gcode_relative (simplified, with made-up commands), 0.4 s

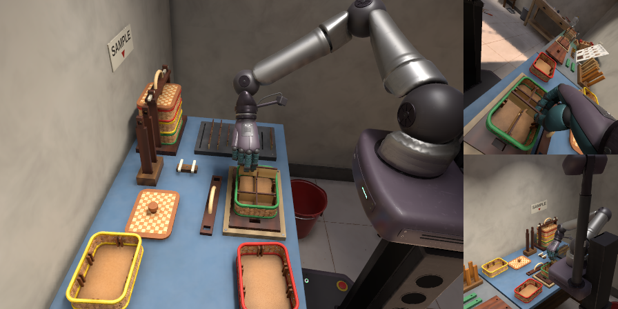R 392 -137 122, -4 0 -100, -15 99 0, 0, tips 15 41 124, 22 57 125, 4 55 124, -10 40 66, -21 39 59. Base. Camera 398 548 717, 6 -77 -63, -99 -13 6

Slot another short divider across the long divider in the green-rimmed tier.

G91 G1 X0.3 Y0.2 Z-15.3 A-0.5 B-0.5 C0.7 S0.0
